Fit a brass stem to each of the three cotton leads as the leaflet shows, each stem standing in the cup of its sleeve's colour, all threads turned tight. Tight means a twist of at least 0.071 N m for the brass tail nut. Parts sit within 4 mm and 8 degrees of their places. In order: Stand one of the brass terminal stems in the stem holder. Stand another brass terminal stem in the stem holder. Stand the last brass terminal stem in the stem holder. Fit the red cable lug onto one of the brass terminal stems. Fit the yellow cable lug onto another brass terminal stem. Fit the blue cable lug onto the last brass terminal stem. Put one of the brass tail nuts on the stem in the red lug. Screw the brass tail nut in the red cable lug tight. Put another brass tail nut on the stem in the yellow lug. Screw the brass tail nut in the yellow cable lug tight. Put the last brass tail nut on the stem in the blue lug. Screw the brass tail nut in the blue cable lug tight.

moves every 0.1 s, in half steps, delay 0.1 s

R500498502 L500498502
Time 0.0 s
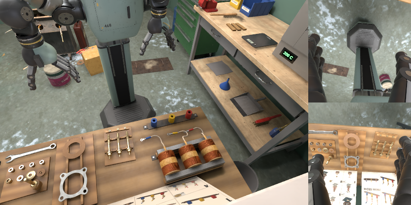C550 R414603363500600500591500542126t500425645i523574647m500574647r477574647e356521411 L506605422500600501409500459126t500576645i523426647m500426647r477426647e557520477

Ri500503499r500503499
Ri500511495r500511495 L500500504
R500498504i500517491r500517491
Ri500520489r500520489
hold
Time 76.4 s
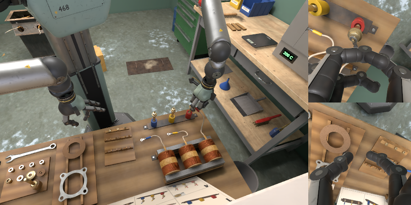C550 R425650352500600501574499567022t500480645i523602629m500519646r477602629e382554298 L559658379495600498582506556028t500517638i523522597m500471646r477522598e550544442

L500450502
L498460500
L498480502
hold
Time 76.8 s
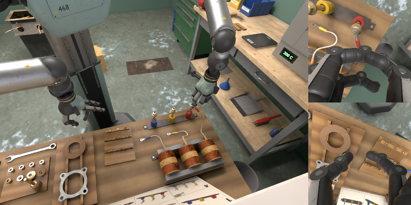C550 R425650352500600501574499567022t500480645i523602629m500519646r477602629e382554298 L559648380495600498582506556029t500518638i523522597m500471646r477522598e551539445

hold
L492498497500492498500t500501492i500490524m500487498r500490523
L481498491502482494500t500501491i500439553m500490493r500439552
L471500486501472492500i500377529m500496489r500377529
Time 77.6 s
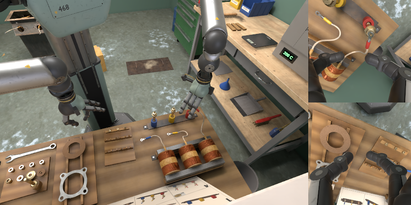C550 R425650352500600501574499567022t500480645i523602629m500519646r477602629e382554298 L552648375503600499564499577032t500518632i523405635m500468633r477404635e550540441

L449500468501448484500m500510499
L449502470501448486500t500507501m500506500
L449504470501448486500t500499501m500505500
L451502470501448486500t500494500m500504500e460500425
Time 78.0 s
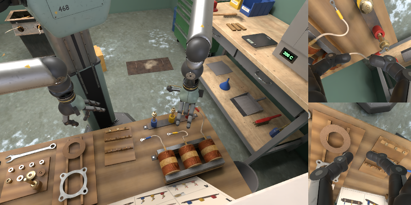C550 R425650352500600501574499567022t500480645i523602629m500519646r477602629e382554298 L541649368513599503530493595029t500526629i523397629m500479631r477399631e546543430

L449502470501448486500t500494500e451486416
L452500472501450486500t500499499m500502499e445482416
L456502476501454488500t500496498i500502502m500508496r500500499e444490422
L464504479501458488500t500499500i500500499m500501500r500498498e447502436
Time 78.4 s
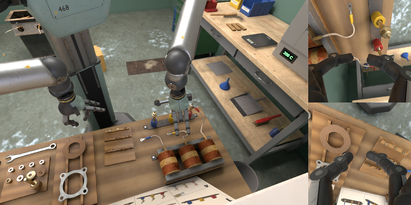C550 R425650352500600501574499567022t500480645i523602629m500519646r477602629e382554298 L531650362521597511491491599020t500521629i523397629m500483631r477399631e536542413

L473508484501464490500t500499499i500501500m500503499r500498498e452508448
L479518490500476494500t500499501i500499499m500497502r500497498e463512463
L485526493500486496500i500496496r500496496e470516474
L494530498500494498500i500496496
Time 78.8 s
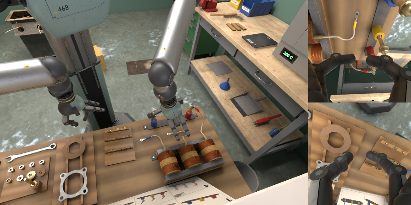C550 R424650352500600501574499567022t500480645i523602629m500519646r477602629e382554298 L525652357524595518465491593016t500520628i523401632m500486629r477400632e527542402

L496526500i500496496r500498498
L498516504
Lm500499500
hold
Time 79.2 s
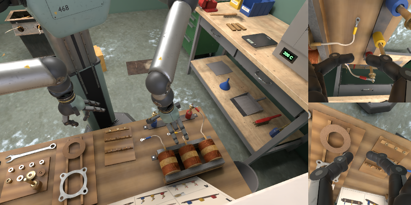C550 R425650352500600501574499567022t500480645i523602629m500519646r477602629e382554298 L524658357524595519462491592017t500519629i523401632m500484630r477397629e524546400

hold
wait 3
L502498504
hold
hold
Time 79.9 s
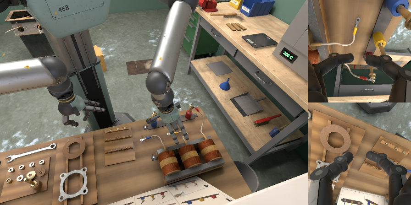C550 R424650352500600501574499567022t500480645i523602629m500519646r477602629e382554298 L524658357524595519462492592018t500519629i523400632m500483630r477397629e524546400

hold
Li500502502r500510508
Li500509507r500514510
Li500507506r500514510
Li500514510r500514509
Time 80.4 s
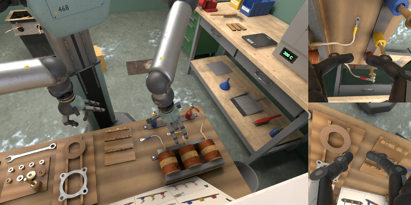C550 R424650352500600501574499567022t500480645i523602629m500519646r477602629e382554298 L524658357524595519462492592018t500519629i523405636m500483630r477407636e524546400

Li500515509r500515508
Li500515509r500515507
Li500515508r500515507
Li500516507r500516506
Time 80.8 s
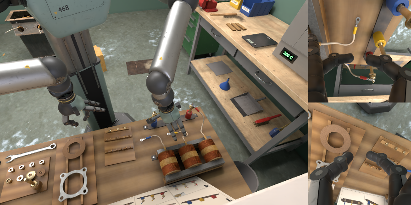C550 R424650352500600501574499567022t500480645i523602629m500519646r477602629e382554298 L524658357524595519462492592018t500519629i523423647m500483630r477423645e524546400

Li500516506r500516505
Li500516505r500516504
Li500516504r500516503
Li500517503r500516502
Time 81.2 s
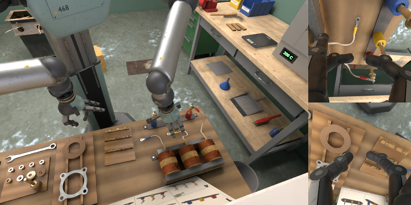C550 R424650352500600501574499567022t500480645i523602629m500519646r477602629e382554298 L524658357524595519462492592018t500519629i523441654m500483630r477441651e524546400

Rt500499500m500500501 Li500517503r500516502
Rt500492503m500508503 Li500517502r500516501
Rt500474505m500525505 Li500517501r500516500
Rt500459503m500541502 Li500517500r500516499
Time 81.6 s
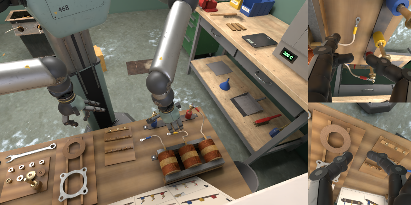C550 R424650352500600501574499567028t500477646i523602629m500523648r477602629e382554298 L524658357524595519462492592018t500519630i523460657m500483630r477460653e524546400

Rt500454498m500544498 Li500517499r500516498
Rt500465496m500534496 Li500517498r500516498
Rm500520496 Li500517497r500516497
Rt500487496 Li500516497r500515496
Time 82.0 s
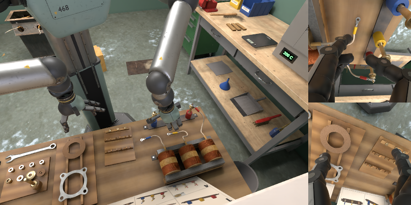C550 R424650352500600501574499567119t500433648i523602629m500569648r477602629e382554298 L524658357524595519462492592018t500519629i523480656m500483630r477478651e524546400

Rm500503499 Li500514496r500515495
Rt500498498m500499499 Li500511496r500515494
Rt500504499m500495499 Lr500514494
Rt500508500m500492500 Li500506497r500514493
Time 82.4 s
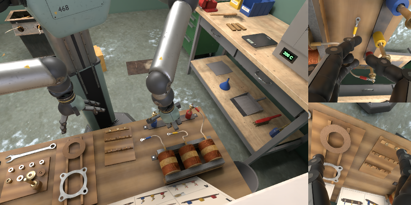C550 R424650352500600501574499567126t500426645i523602629m500573647r477602629e382554298 L524658357524595519462492592018t500519629i523496652m500483630r477496646e524546400

Rt500510500m500490500 Li500505497r500513492
Rt500511500m500490500 Li500505497r500513492
Rt500509500m500489500 Li500505497r500510493
Rt500507500m500489500 Li500504497r500507494
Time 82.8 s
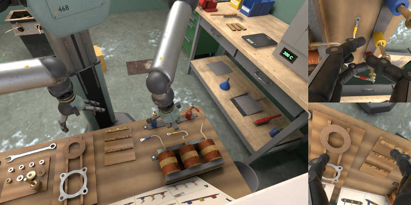C550 R424650352500600501574499567106t500437645i523602629m500561647r477602629e382554298 L524658357524595519462492592018t500519629i523502648m500483630r477511637e524546400

Rt500506500m500489500 Li500504497r500504495
Rt500506500m500489500 Li500504497r500503495
Rt500506499m500489496 Li500503497r500502496
Rt500507499m500489492 Li500503497r500502495
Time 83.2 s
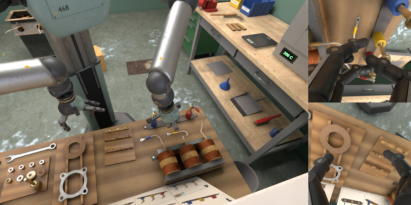C550 R424650352500600501574499567086t500444646i523602629m500548647r477602629e382554298 L524658357524595519462492592018t500519629i523506645m500483630r477517631e524546400

Rt500508499m500489488 Li500503497r500502495
Rt500509498m500489487 Li500503496r500502495
Rt500509496m500490491 Li500503496r500502495
Rt500509492m500490495 Li500503496r500502495
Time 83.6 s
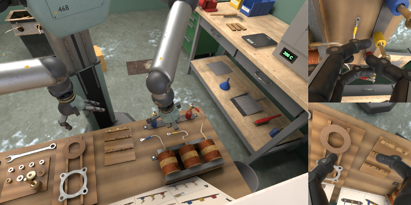C550 R424650352500600501574499567063t500452644i523602629m500533634r477602629e382554298 L524658357524595519462492592018t500519629i523510640m500483630r477519625e524546400

Rt500509490m500490499 Li500503496r500502495
Rt500510487m500490499 Li500503496r500502495
Rt500510490m500495499 Li500503496r500501495
Rt500509494m500495500 Li500503496r500501495
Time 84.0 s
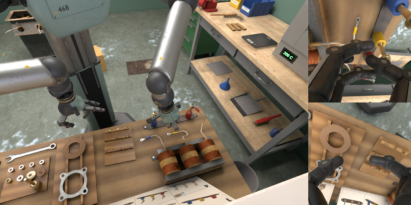C550 R424650352500600501574499567039t500465633i523602629m500522631r477602629e382554298 L524658357524595519462492592018t500519629i523514636m500483630r477522619e524546400

Rt500507498m500495500 Li500503496r500501495
Rt500506500 Li500502496r500501495
Rt500506501 Li500502496r500500495
Rt500506501m500499500 Li500502496r500500495
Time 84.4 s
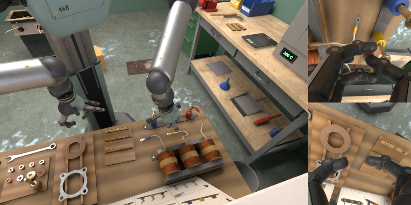C550 R424650352500600501574499567026t500473629i523602629m500517631r477602629e382554298 L524658357524595519462492592018t500519629i523517631m500483630r477523613e524546400

Rt500505500 Li500502496r500500495
Rt500505500 Li500502496r500500495
Rt500505499 Li500502495r500500495
Rt500501499i500500501m500498499 Li500502495r500500495
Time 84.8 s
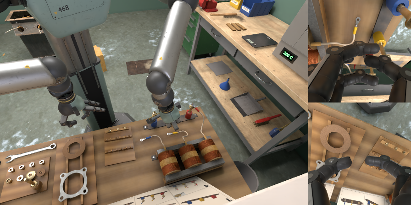C550 R424650352500600501574499567020t500478629i523602629m500516631r477602629e382554298 L524658357524595519462492592017t500518627i523519626m500483630r477523607e524546400

Rt500503498i500497503m500494497r500496503 Li500501495r500500495
Rt500502500i500500501m500501500r500501500 Li500501495r500499495
Rt500502499i500499501m500498499r500499500 Li500501495r500499495
Rt500501501i500502498m500503502r500502498 Li500501495r500499496
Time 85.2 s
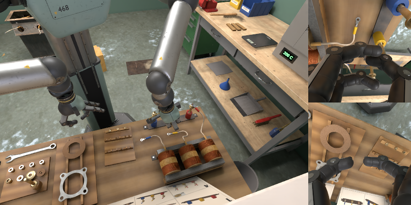C550 R424650352500600501574499567015t500481628i523601631m500514629r477601631e382554298 L524658357524595519462492592018t500519629i523521620m500483630r477522601e524546400

Rm500502501 Li500501495
Li500501495
Ri500502498 L500502504i500501495
Rr500501500 L506516505i500501495
L513534507i500500495
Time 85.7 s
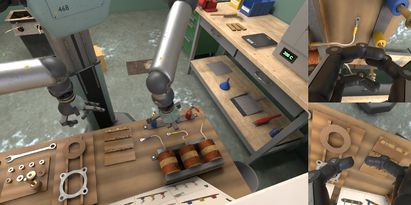C550 R424650352500600501574499567017t500482629i523601631m500516630r477602629e382554298 L524658357524595519462492592018t500519629i523522613m500483630r477522597e524546400

L519548507i500500495
L521556508500502500500i500500495
L519558509i500500495
L517558507498502500500i500500495
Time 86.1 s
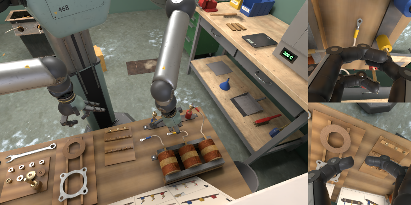C550 R424650352500600501574499567017t500482629i523601631m500516630r477603629e382554298 L528668358524595519463491592018t500519629i523523607m500483630r477522597e523553400

L513552507i500500495e486550505
L508548505i500499495e482552505
L504542506i500499496e480548504
L502538504i500499496e478540500
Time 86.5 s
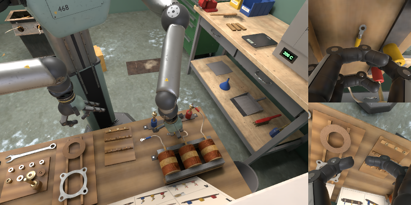C550 R424650352500600501574499567017t500482629i523601631m500516630r477603629e382554298 L530680358524595518463491593018t500519629i523523601m500483630r477522597e520563401

L500532504e480534500
L500526502i500500499e480530500
L500520502e482524499
L498514504e486518499
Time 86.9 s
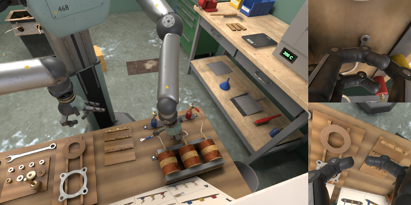C550 R424650352500600501574499567017t500482629i523601631m500516630r477603629e382554298 L531688358524595518463492593018t500519629i523522597m500483630r477522597e516571401

L498506504e492512499
hold
hold
hold
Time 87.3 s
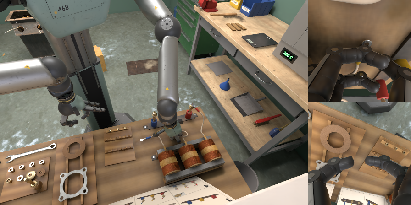C550 R424650352500600501574499567017t500482629i523601631m500516630r477603629e382554298 L531690358524595518463492593018t500519629i523522597m500483629r477522597e515573402

Lt500496505m500506502
Lt500491506
Lt500485499m500506502
Lt500482491m500507501
Lm500510495
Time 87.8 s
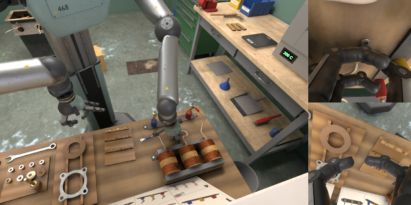C550 R424650352500600501574499567017t500482629i523601631m500516630r477603629e382554298 L530689359524595518464492593007t500513632i523522597m500488631r477522597e515572402

Lm500511494
Lt500490492
hold
hold
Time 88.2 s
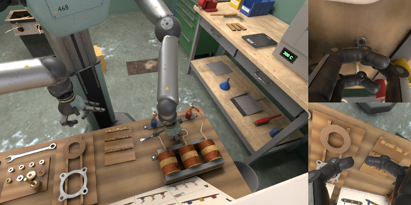C550 R424650352500600501574499567017t500482629i523601631m500516630r477603629e382554298 L531689359524595518464492593004t500509630i523522597m500487631r477522597e515572402

L502488504
L504474506502502500500
L507466507504508500500m500512494
L505462508506518502500t500491494
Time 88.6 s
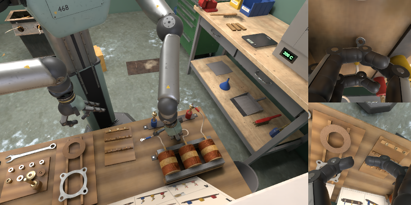C550 R425650352500600501574499567017t500482629i523601631m500516630r477603629e382554298 L531687359525595518464492593003t500508629i523522597m500487631r477522597e517571402

L502464506510526501500
L502468504512532501500
L500470504512534501500
L502470502512534501500
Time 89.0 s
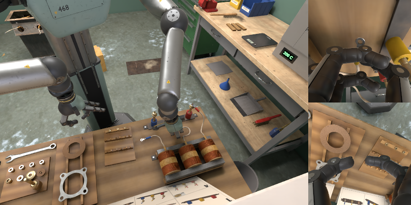C550 R424650352500600501574499567017t500482629i523601631m500516630r477603629e382554298 L532680360527594520482485597004t500508629i523522597m500487631r477522597e520565402

L500472504512532501500
L500470504512532501500
L498468504508534503500
L498468504504534506500
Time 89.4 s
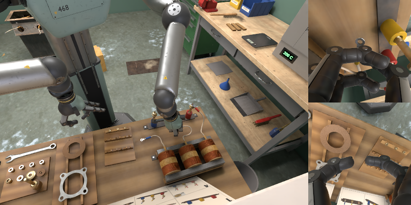C550 R425650352500600501574499567017t500482629i523601631m500516630r477603629e382554298 L532674360531593521507476597004t500508630i523522597m500487631r477522597e521560401

L501468508499532508500e534458517
L499466510497534510500
L499466510497534512500
L499468510497534512500
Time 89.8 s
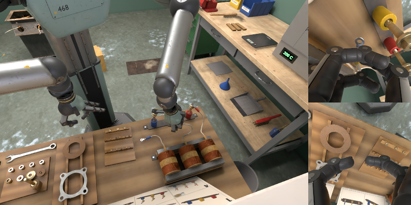C550 R424650352500600501574499567017t500482629i523601631m500516630r477603629e382554298 L532667361531594513532477592003t500508630i523522597m500487632r477522597e528551405

L499470512495532512500e539474541
L497470516495534512500e542482549
Re506494498 L500474522497534512500e536484551
L502478524499532510500
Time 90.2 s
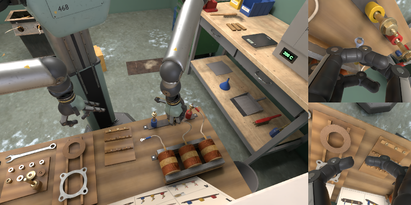C550 R424650352500600501574499567017t500482629i523601631m500516630r477603629e382554298 L532660363524597503557484581003t500508630i523522597m500486632r477522597e537544414

L502484522499530510500
L500490522497526510500
L502494522497520508500
L502498520497516506500
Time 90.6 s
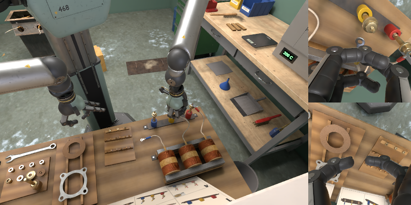C550 R425650352500600501574499567017t500482629i523601631m500516630r477603629e382553298 L532657367517599497574490566004t500509630i523522597m500487632r477522597e543540424

hold
L500498504498502502500
hold
hold
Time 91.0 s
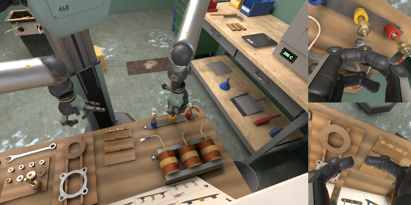C550 R425650352500600501574499567017t500482629i523601631m500516630r477603629e382553298 L532657369513599494579493561004t500508630i523522597m500486632r477522597e546540428

hold
hold
L501502508493502509500
L503506512485502517500
L505506516483500517500
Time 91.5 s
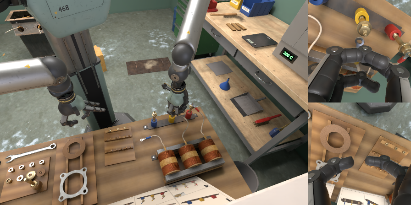C550 R424650352500600501574499567017t500482629i523601631m500516630r477603629e382553298 L532657369511599492580496560003t500507629i523522597m500486632r477522597e547540431

L503508514487502515500
L501510508495502506500
L500510502500500498500
L498510498503500494500
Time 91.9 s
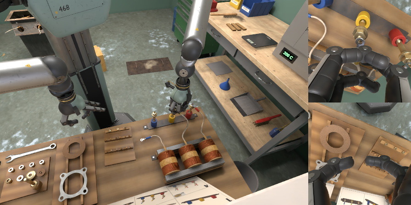C550 R425650353500600501574500567017t500482629i523601631m500516630r477603629e382553298 L533659372501599483580510560004t500508630i523522597m500487632r477522597e550542441

L496512500503502494500
L498510502503502494500
L498506502
L498502502502500498500
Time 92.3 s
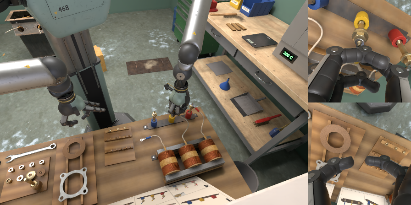C550 R425650352500600501574499567017t500482629i523601631m500516630r477603629e382553298 L533662371505599486580504559004t500508630i523522597m500486632r477522597e549544437

hold
hold
hold
hold
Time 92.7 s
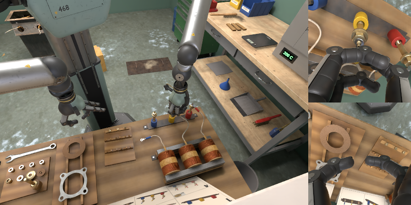C550 R425650352500600501574499567017t500482629i523601631m500516630r477603629e382553298 L533662371506599487580503559004t500507630i523522597m500486632r477522597e549544436

hold
Lt500508501m500494499
Lt500509500m500488505
Lt500509499m500488505
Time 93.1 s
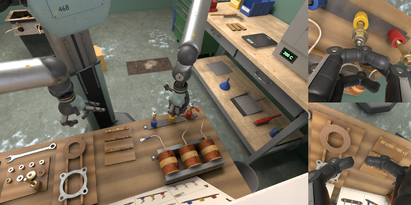C550 R425650352500600501574499567017t500482629i523601631m500516630r477603629e382553298 L533662371506599487580503559005t500509629i523522597m500486632r477522597e549544436

Lt500509499m500491504
Lt500502501m500496504
Lt500498502
Li500499500
